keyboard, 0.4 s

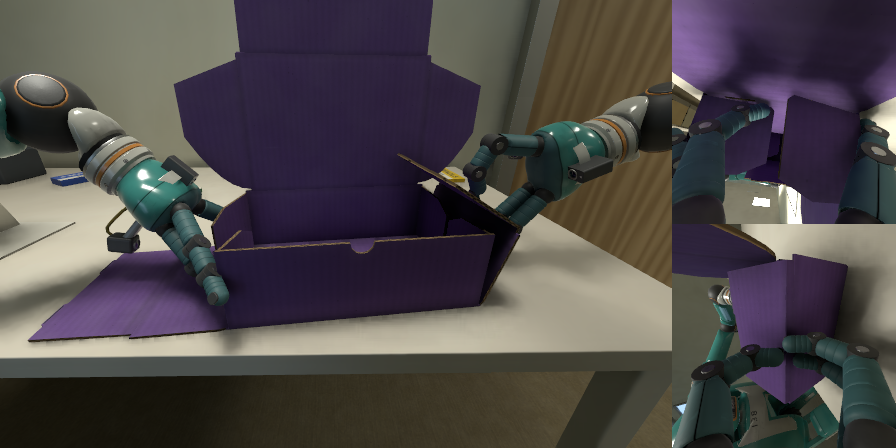R 152 111 318, -92 38 -10, 37 92 10, 3, tips 0 -9 121, 12 7 124, -12 16 129. L -102 175 290, 73 69 0, -9 10 99, 126, tips 0 88 138, 12 -23 143, -12 -107 124. Base. Head 0 24. Camera 196, 0 41 91, 100 0 0

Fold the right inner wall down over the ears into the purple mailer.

R> z27 thumb 0 -8 4 index 0 14 5 middle 0 4 1 L> x5
